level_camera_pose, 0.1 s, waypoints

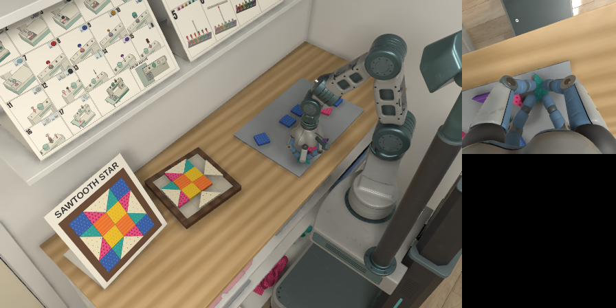R 261 1194 1019, 0 100 0, -97 0 23, 23, tips 0 -21 158, 22 0 158, 0 21 158, -22 0 158. Base. Camera 1229, 0 76 65, 100 1 0
R565798505500600500403500523023t500500500i500500500m500500500r500500500 B500500500

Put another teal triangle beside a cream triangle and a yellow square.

R565799505500600500402500522001t500507500i493500500m500493500r506500500
